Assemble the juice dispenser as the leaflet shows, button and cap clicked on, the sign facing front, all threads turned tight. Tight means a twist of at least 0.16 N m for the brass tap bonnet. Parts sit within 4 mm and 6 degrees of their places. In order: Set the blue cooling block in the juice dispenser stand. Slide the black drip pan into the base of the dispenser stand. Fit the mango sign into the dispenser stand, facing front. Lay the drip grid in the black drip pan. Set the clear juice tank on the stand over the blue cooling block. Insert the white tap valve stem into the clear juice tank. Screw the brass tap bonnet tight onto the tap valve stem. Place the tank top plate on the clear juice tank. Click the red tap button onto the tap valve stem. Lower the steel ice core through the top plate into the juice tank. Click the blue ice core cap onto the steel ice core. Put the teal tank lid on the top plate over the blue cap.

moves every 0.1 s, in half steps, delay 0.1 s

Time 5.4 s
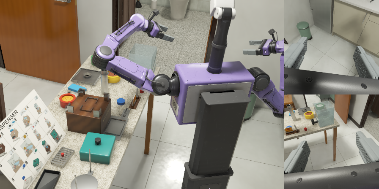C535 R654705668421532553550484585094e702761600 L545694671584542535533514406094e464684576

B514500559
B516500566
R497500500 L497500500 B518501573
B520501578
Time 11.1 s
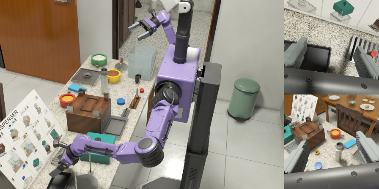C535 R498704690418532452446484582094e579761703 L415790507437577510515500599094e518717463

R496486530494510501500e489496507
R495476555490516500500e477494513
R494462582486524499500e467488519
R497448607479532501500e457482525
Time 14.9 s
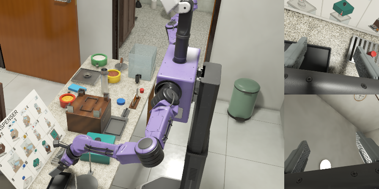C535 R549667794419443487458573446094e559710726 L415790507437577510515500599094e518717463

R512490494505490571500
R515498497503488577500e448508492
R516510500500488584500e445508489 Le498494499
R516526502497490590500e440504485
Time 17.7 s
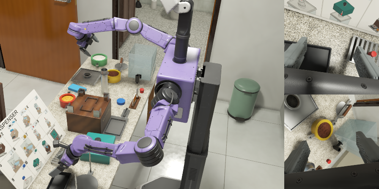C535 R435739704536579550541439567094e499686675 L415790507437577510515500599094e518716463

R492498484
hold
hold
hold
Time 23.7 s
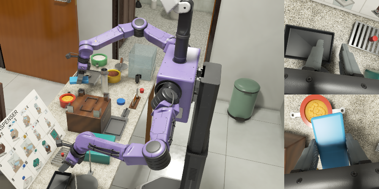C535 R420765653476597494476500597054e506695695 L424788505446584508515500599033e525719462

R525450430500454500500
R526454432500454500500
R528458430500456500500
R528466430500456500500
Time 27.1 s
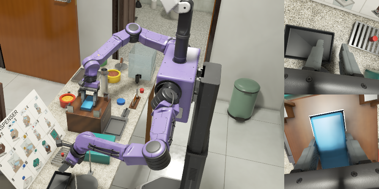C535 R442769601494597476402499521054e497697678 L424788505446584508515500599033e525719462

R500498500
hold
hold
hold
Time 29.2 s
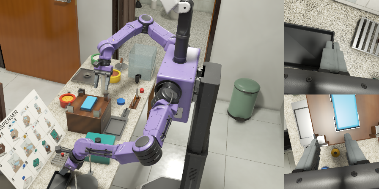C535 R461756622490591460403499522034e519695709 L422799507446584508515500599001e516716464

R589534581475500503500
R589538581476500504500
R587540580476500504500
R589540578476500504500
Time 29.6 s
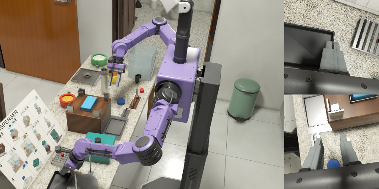C535 R474761635487585448403499523034e537702720 L422799507446584508515500599001e516716464

R589542578475500503500
R589542578475500506500
R590544577476500504500
R588544573476500504500
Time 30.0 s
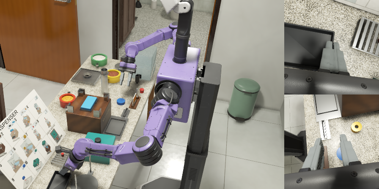C535 R490768648484575436403499523034e565711726 L422799507446584508515500599001e516716464

R581544559478502503500
R568544544480502502500
R546544516488502503500
R523542493
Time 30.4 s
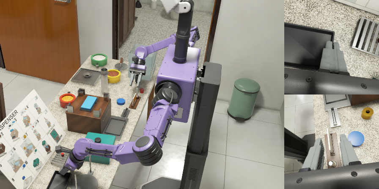C535 R503775658482566427403500525034e589714722 L422799507446584508515500599001e516716464

R508528486497500500500
R502514491
hold
hold
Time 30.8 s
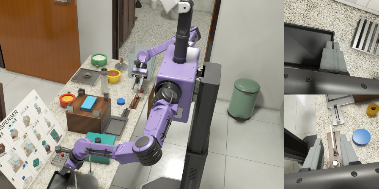C535 R505780656481564425403500525034e590715721 L422799507446584508515500599001e516716464

hold
L499474504
L496448515
L493420538500498500500
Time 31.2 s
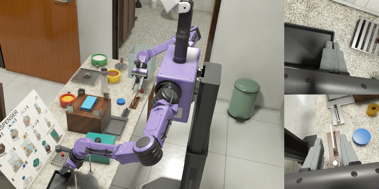C535 R505780656481564426403500525034e590715721 L422795508446584508515500599001e518716463

L493408563500494500500
L497406587500492500500
L504412601500492500500
L519422607500492500500
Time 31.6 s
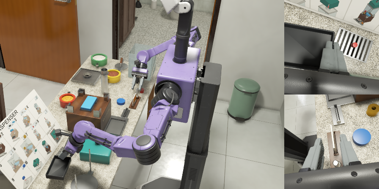C535 R505780656481564426403500525034e590715721 L421781519446584506511500599001e515714464

L534430609500492500500
L546436609500492500500
L555440608500492500500
R500500500 L558442607500490500500
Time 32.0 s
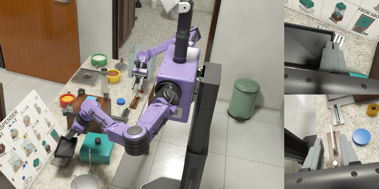C535 R505780656481564426403500525034e590715721 L427769538446584504506500600001e505707468

L559444609500490500500
L559446609498492499500
L562448608498492499500
L565452608500492500500
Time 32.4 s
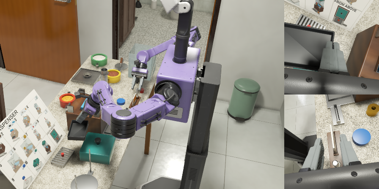C535 R505780656481564426403500525034e590715721 L438759557445584500500500600001e493696477

L569456606500494500500
L575464605500496500500
L581472603e447456609
L590486599501498498500
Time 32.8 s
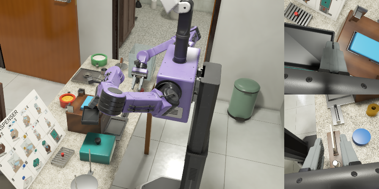C535 R505780656481564426403500525034e590715721 L450751575445584497496501600001e481684494

L596500594501500498500
L601520585501502498500
L600542577500506500500
L594566568501512498500
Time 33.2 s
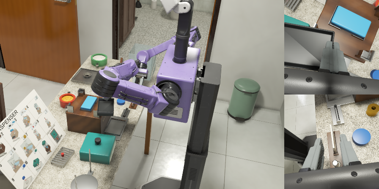C535 R505780656481564426403500525034e590715721 L467752592445584497496500600001e473678515

L584586559501516498500
L560604553501522498500
L537616547501526498500
L510624542501528498500
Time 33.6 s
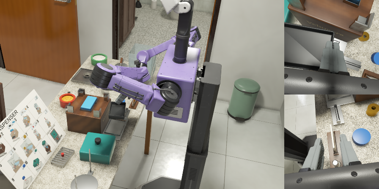C535 R505780657481564426403500525034e590715721 L481767602445583503505500600001e469683537

L493624535501528498500
L486608524500522500500
L487584513500514500500
L492550507
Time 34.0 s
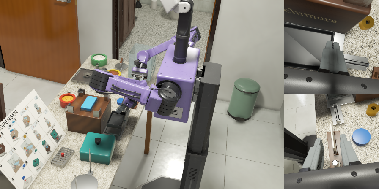C535 R505780656481564426403500525034e590715721 L480787608446584511520500598001e466695546

hold
hold
L498500499
hold
hold
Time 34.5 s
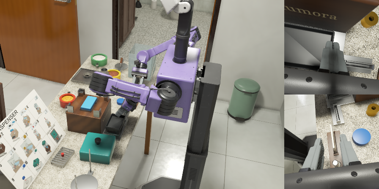C535 R505780656481564426403500525034e590715721 L480792609447584512522500598001e465699548

hold
L501502498
L501506498
L501510498498500499500
L498512499
L498512499
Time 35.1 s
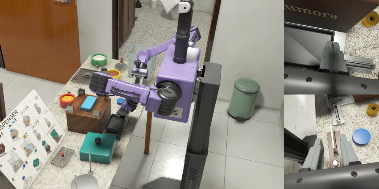C535 R505780656481564426403500525034e590715721 L480793608447584512522500598001e465700548

L500512500
L503512500
L501512498
L500510500
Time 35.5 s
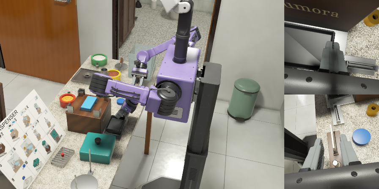C535 R505780656481564426403500525034e590715721 L480795608447584511522500598001e465702549

L500510500
L500512500
L500512500
L500510500
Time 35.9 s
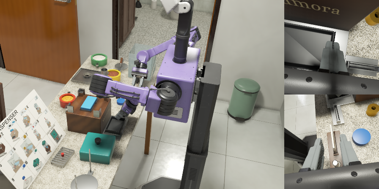C535 R505780656481564426403500525034e590715721 L480797608447584511522500598001e465703549

L500500500
hold
hold
hold
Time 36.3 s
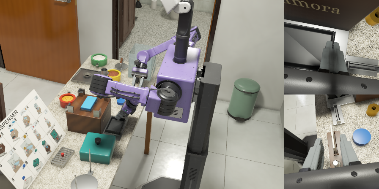C535 R505780656481564426403500525034e590715721 L480797608447584511521500598001e465703549

hold
hold
L501494498
L501488498
L503484500
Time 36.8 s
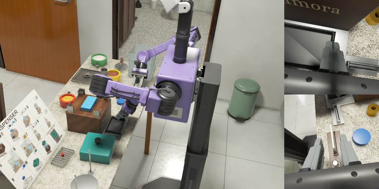C535 R505780657481564426403500525034e590715721 L480796608447584511522500598001e465702549

L503484500
hold
L500494500
hold
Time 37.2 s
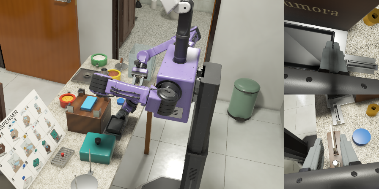C535 R505780656481564426403500525034e590715721 L480794608447584511522500598001e465701548

hold
L500502500
L500504500
L500508500
L500510500
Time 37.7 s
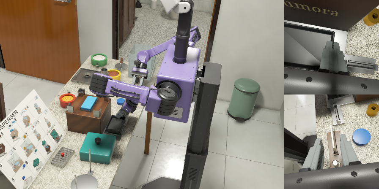C535 R505780656481564426403500525034e590715721 L480795608447584511522500598001e465701549

L500512500
L500510500
L502510501
L500510500
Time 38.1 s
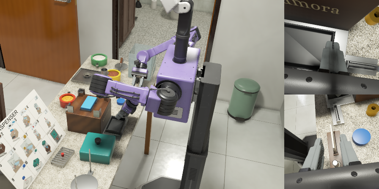C535 R505780656481564426403500525034e590715721 L480797608447584511522500598001e465702549

L501510498
L500500500
hold
hold
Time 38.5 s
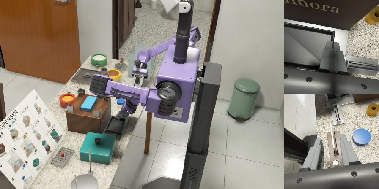C535 R505780656481564426403500525034e590715721 L480797609447584511522500598001e465703549

hold
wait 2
L501494498
L502488497
L504484498
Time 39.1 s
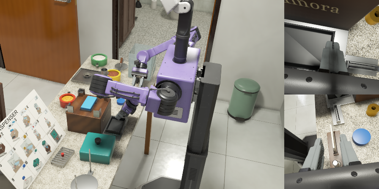C535 R505780656481564426403500525034e590715721 L480797609447584511522500598001e465702549

L505484497500500500500
L504488498
hold
hold
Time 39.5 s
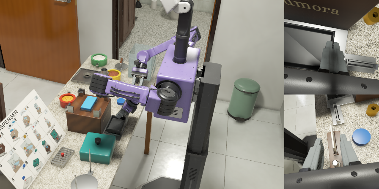C535 R505780656481564426403500525034e590715721 L481794608447584512522500598001e465701548

hold
hold
L500504500
L498508499
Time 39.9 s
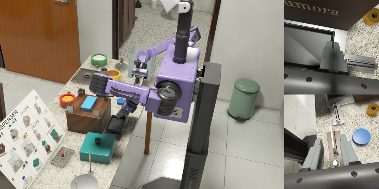C535 R505780656481564426403500525034e590715721 L481794608447584512522500598001e465701548

L498510499502500501500
L498510499
L500500500500500500500
hold
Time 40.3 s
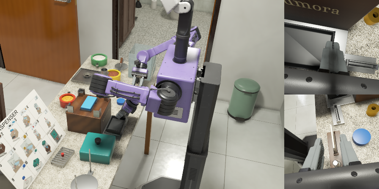C535 R505780656481564426403500525034e590715721 L481795608447584512522500598001e465702548

hold
hold
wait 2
L500494497
L501490496502500501500
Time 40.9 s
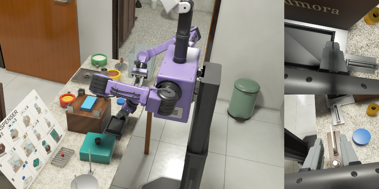C535 R505780656481564426403500525034e590715721 L481795608447584512522500598001e465702548

hold
hold
hold
hold
L500502500
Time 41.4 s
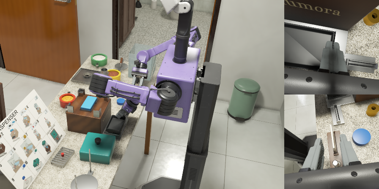C535 R505780656481564426403500525034e590715721 L481794608447584512522499598001e465701548

L499506502498500499500
L497510500
L497510500
L497512500
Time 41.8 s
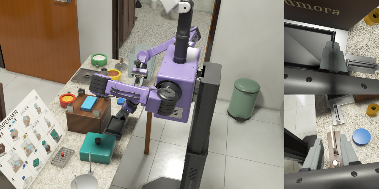C535 R505780656481564426403500525034e590715721 L480795608447584512522500598001e465702548

L500512500
L501512498
L501512498
L501510498
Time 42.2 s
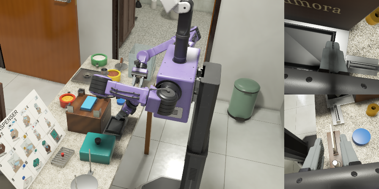C535 R505780657481564426403500525034e590715721 L480797608447584512522500598001e465703548

L501500498
hold
hold
hold
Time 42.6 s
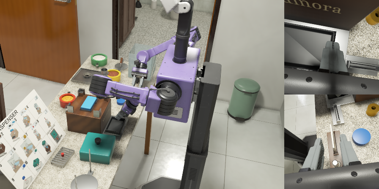C535 R505780657481564426403500525034e590715721 L480797608447584512522500598001e465703549

hold
hold
R497510485 L501500498498500499517
R494520472
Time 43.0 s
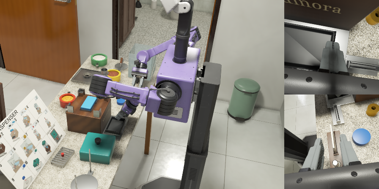C535 R505780656481564426403500525034e590715722 L480797608447584512522500598007e465703549

R491532460
R490534458 L503496500
R490530464 L514476496
R493522474 L526452493
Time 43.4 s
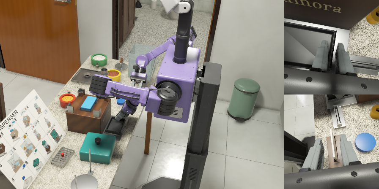C535 R503785650481564425403500524034e583715724 L480797608447584511522500598018e465703549

R498512486 L525422484500494503500
R502504494502500501466 L510404477500490503500
R501500498 L479394465500482503500
L447392458500476503500
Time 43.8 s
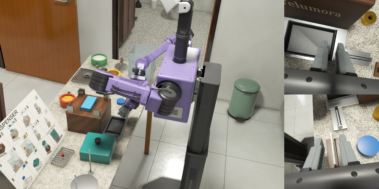C535 R503787647481564426403500524016e579715725 L484783605446584510518500598018e466696546

L425394450500472503500
L418398445499472504521
L415408437499474504500
L412420430499478504500
